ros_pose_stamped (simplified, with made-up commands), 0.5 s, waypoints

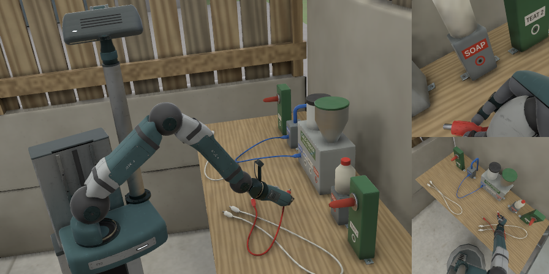R 113 671 898, -52 64 -57, 85 43 -30, 4, tips 15 33 124, 16 59 125, 6 45 63. Base. Camera 1192 -109 1780, -83 37 -42, 45 88 -11
pose: {position: {x: 0.1127, y: 0.6711, z: 0.8982}, orientation: {x: -0.521, y: -0.715, z: -0.121, w: 0.449}}
gripper: {position: 0.0037}
thumb: {thumb_x: 0.0154, thumb_y: 0.0332, thumb_z: 0.1240}
index: {index_x: 0.0157, index_y: 0.0590, index_z: 0.1255}
middle: {middle_x: 0.0065, middle_y: 0.0448, middle_z: 0.0631}
base: {forward: 0.0000, left: 0.0000, turn_left: 0.000}

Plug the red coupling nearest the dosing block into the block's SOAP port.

pose: {position: {x: 0.1539, y: 0.6748, z: 0.8996}, orientation: {x: -0.690, y: -0.517, z: -0.058, w: 0.503}}
gripper: {position: 0.0000}
thumb: {thumb_x: 0.0165, thumb_y: 0.0461, thumb_z: 0.1195}
index: {index_x: 0.0178, index_y: 0.0471, index_z: 0.1213}
middle: {middle_x: 0.0064, middle_y: 0.0448, middle_z: 0.0631}
base: {forward: -0.0001, left: 0.0000, turn_left: 0.000}
